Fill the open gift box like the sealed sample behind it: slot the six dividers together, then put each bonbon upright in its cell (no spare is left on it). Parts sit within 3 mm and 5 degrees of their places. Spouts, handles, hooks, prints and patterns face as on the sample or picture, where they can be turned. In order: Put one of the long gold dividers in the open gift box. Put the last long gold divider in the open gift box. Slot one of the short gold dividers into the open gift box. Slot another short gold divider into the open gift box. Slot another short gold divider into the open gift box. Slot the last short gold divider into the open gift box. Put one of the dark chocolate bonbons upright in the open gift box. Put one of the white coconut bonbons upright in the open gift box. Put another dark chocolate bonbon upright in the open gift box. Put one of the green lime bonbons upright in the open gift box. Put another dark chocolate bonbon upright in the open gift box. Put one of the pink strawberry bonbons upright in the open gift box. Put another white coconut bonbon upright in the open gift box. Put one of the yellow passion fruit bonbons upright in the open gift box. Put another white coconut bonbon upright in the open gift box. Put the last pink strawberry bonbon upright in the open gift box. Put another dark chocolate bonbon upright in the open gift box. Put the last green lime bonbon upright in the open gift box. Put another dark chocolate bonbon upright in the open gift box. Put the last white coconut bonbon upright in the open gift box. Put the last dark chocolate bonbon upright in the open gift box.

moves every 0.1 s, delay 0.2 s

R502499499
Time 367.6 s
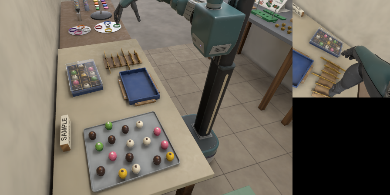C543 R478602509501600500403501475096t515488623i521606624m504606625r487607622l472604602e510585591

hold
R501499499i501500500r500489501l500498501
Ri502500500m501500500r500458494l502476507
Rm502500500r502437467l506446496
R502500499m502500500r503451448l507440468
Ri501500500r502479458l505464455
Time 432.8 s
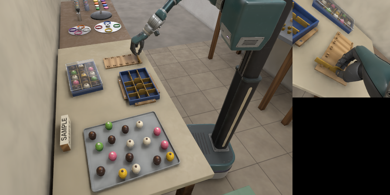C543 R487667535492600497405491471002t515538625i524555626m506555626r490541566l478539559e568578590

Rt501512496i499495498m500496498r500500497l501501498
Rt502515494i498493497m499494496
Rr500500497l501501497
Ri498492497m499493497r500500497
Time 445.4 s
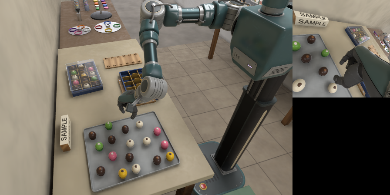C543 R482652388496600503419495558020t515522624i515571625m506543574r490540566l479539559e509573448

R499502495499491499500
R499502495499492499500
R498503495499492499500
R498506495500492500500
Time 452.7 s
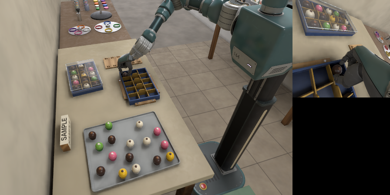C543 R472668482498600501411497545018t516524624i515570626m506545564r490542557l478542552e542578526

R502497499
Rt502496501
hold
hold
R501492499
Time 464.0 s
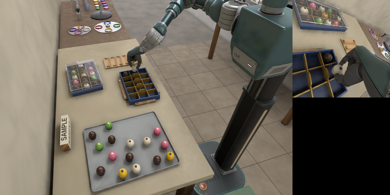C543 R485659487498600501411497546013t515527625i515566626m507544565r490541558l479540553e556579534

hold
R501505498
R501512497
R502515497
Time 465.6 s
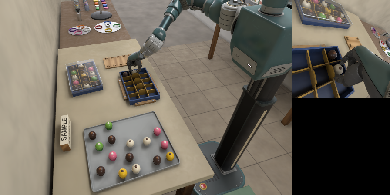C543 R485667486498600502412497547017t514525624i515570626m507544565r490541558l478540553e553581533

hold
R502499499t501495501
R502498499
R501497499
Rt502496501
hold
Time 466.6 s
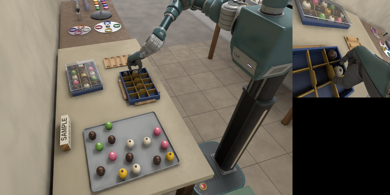C543 R485666486498600502412497547024t516519625i515571626m507544565r490541558l478540553e553580533

R502483499500497500500t500505499i500495499m499500506r500499506l500500504
R502487499500492500500t501509498i501491498m499500502r500500504l500500502
R502493500500487500500t500503500i500498500m500500503r500500505l500500503
R502497500500483500500t500503500i500498500r500500502l501500501
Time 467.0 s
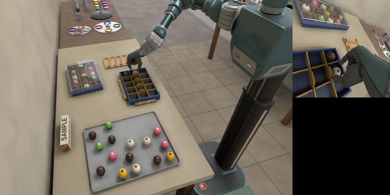C543 R485663486498600501411497546020t515522625i515571626m507543570r490541560l479539556e555580534

R502499500500480500500t500498501i500502501
R502499500500479501500t500498500i500501500
R502499500500480501500
R502499500500481500500
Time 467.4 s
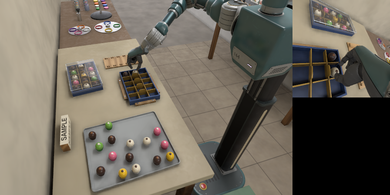C543 R486661486498600501403498525012t515528624i515567625m507543574r490540566l479539559e561579537

R502500499500484500500
R502500499500489500500
R502500499499493500500
hold
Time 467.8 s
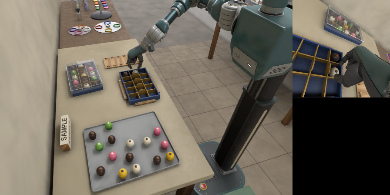C543 R486661486497600500400497501015t515526624i515568625m507543574r490540566l479539559e567579538

R501499500
hold
hold
R501503500
R501507500501500500500
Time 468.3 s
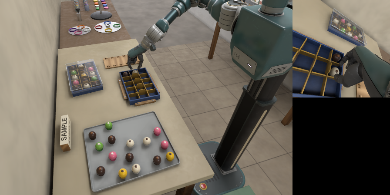C543 R486661486497600499400497493015t515526624i515568625m507543574r490540566l479539559e568578539

R501509500
R501508500
R500505499
R499502498
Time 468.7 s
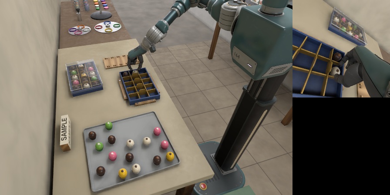C543 R486663486498600500400498493015t515526624i515568625m507543574r490540566l479539559e567579538

R498499498
R499499499
R500499499
hold
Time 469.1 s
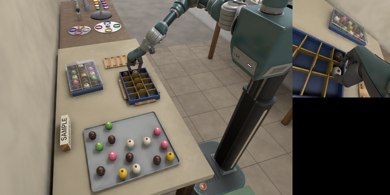C543 R485665486498600500400498493015t515526624i515568625m507543574r490540566l479539559e566579538

R502497499
R502495500
R502495500
hold
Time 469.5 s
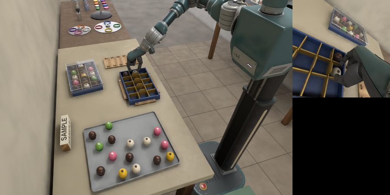C543 R485665486498600500400498493015t515526624i515568625m507543574r490540566l479539559e565579538

hold
hold
R502496499
R502492499
R504491500
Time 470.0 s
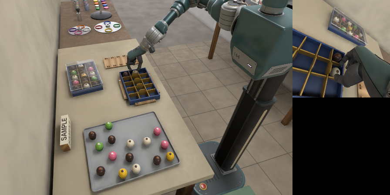C543 R485663486498600500400498493015t515526624i515568625m507543574r490540566l479539559e566579538

R505494501
hold
hold
hold
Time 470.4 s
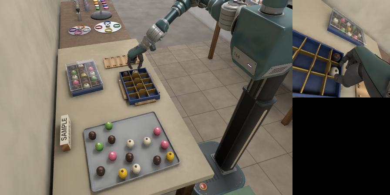C543 R486661486498600500400498493015t515526624i515568625m507543574r490540566l479539559e568578539

hold
R502499499
R502501499
R501504498
R501508498
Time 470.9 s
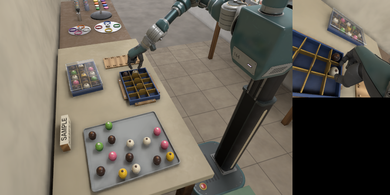C543 R486661487498600500400498493015t515526624i515568625m507543574r490540566l479539559e568578539

R501509498
R501506499
R500502499
R499500499
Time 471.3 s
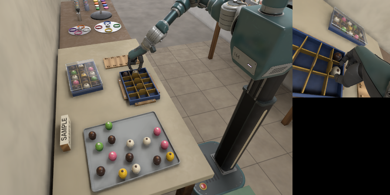C543 R486664486498600500400498493015t515526624i515568625m507543574r490540566l479539559e567579539

R498500499
hold
hold
R502497499
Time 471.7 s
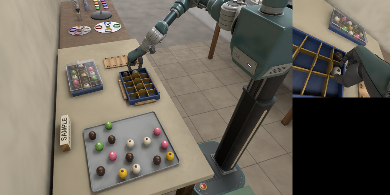C543 R486664486498600500400498493015t515526624i515568625m507543574r490540566l479539559e566579538

R503495499
R503495499
R502497499
hold
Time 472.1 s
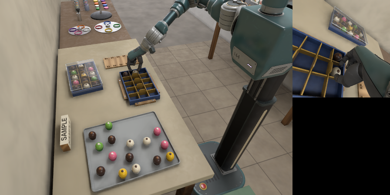C543 R486664486498600500400498493015t515526624i515568625m507543574r490540566l479539559e566579538

hold
R500490497t500497500i500503500
R500483491499501501500t500496500i500504500
R497482474499503501500
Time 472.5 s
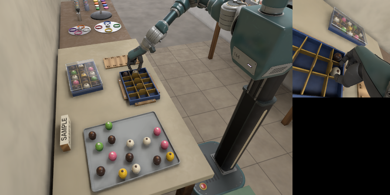C543 R486663486498600500400498493015t515526624i515568625m507543574r490540566l479539559e567579538

R496489457500505500500
R492495445501506500500
R492499442500506500500
R492500441500506500500e447504468
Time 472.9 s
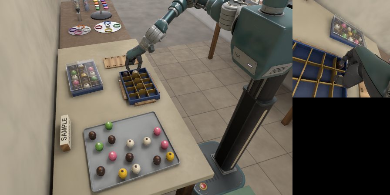C543 R484657477497600499400497497021t515522624i515571625m507543574r490540566l479539559e561579536

R493499441500506500500
R492498441500506500500
R492500441500506500500
R492500441500506500500
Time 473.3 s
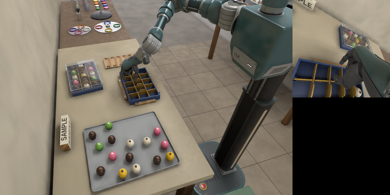C543 R480657451497600500400497506021t515522624i515572625m507543574r490540566l479539559e540581524

R493499441500506500500
R493499441500506500500
R493499442500506500500
R492499441500506500500
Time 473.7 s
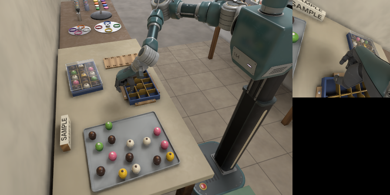C543 R476657427497600500401497514021t515522624i515572625m507543574r490540566l479539559e522585504

R492499441500506500500e480504440
R492500441500506500500
R492499442500506500500
R492499442500506500500
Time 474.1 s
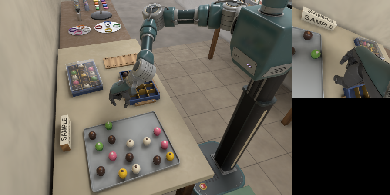C543 R472657404498600501403498523021t515522624i515572625m507543574r490540566l479539559e512588480

R492500442500506501500
R493505445500506501500
R495510452500505500500
R497516469500503500500
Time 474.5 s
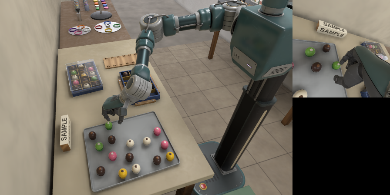C543 R468657384498600501405498530021t515522624i515572625m507543574r490540566l479539559e509589455

R499517486
R500512498
hold
R501500500
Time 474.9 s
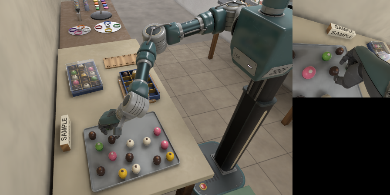C543 R466664370498600502406498535021t515522624i515572625m507543574r490540566l479539559e512593439

hold
hold
R501508500499501500500
R500515500t500504500i500498500
R501515500t500506500i500496500
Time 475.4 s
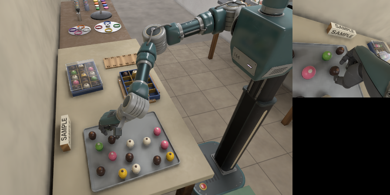C543 R466664370498600501406497535021t515522624i515572625m507543574r490540566l479539559e512594439

R501508499
Rt500505500i500496500
Rt500503499i500497499
Rt501506498i501493498m500500497r500500497l500500498
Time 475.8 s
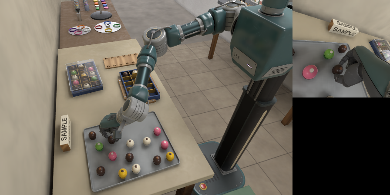C543 R466669370498600500407498535016t515526624i515569625m507543574r490540566l479539559e513597438

hold
Rt501507499m500500497r500500497l501500497
R502495500m500500497r500500497
R502487500m500500497l501501498
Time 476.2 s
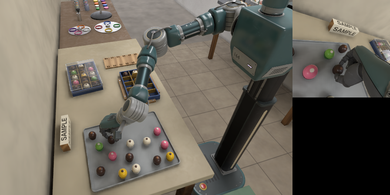C543 R466669370498600500407498535014t515527624i516568625m507543572r490540564l479539558e513597438

R502473502500500501500m500500497r500500497l500500498
R502461505
R505461518m500500497r500501498l500501498
R509474536
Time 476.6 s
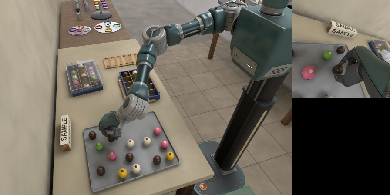C543 R466665370497600500406497535013t515527624i516568625m507543568r490540560l479540555e512594439

R513489550
R514496555500501500500m500501499r499501499l500501499e498499555
R515499555
R515500554
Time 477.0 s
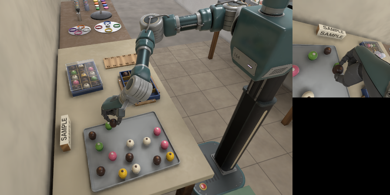C543 R469653382497600500407497535013t515527624i516568625m507543565r490541559l479541553e509587454

R515499554501501500500
R515500554
R514500554
R514500554
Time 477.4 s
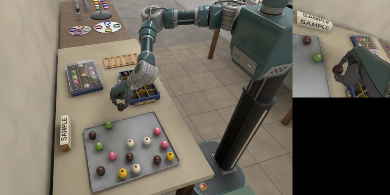C543 R475653405497600500407497536014t515527624i516568625m507544564r490542558l478541552e511587476

R514499554
R515499554501501500500
R515499554
R515500554500501500500
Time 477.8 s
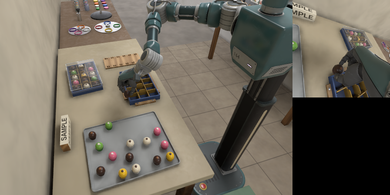C543 R480653427497600501407497537014t515527624i516568625m507544564r490542558l478541552e518585497

R514500554500501499500
R514500554
R514499554501501500500
R515499554
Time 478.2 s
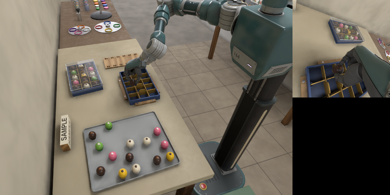C543 R486653449497600500408497538014t515527624i516568625m507544564r490542558l478541552e532583516

R515499554
R514500554500501500500
R513505550
R512514544
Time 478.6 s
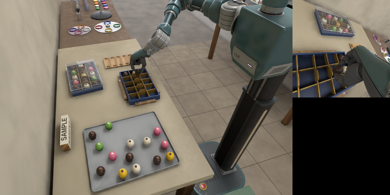C543 R492653471497600501408497539014t515527624i516568625m507544564r490542558l478541552e552580532

R509520531
R504521515
R501516503
hold
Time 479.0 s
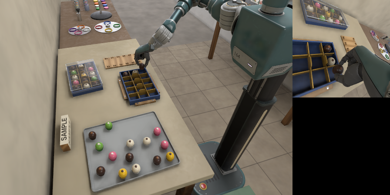C543 R497658489498600501408498540014t515527624i516568625m507544564r490542558l478541552e568578539

hold
hold
hold
hold
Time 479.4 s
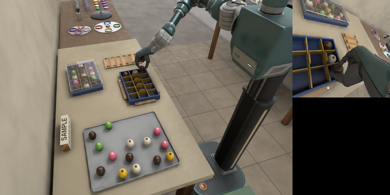C543 R497662490498600501408498540014t515527624i516568625m507544564r490542558l478541552e567578539

R501506499
R501512499
R500515500
R500512500
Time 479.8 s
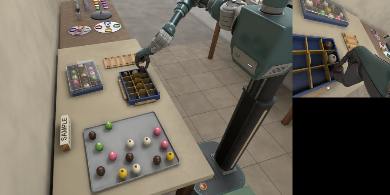C543 R497664490498600501408497540014t515527624i516568625m507544564r490542558l478541552e567578538

R501508499
Rt500505499i500496500
R501500499t500502500i500499500
Rt500499500i500501500
